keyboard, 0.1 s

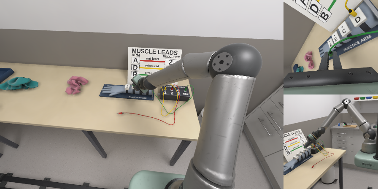R -46 551 601, -41 65 64, 62 71 -33, 11. Base. Head 6 47. Camera 716, 0 73 68, 100 0 0

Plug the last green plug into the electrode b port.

> r1 w6 i2 l4 x11
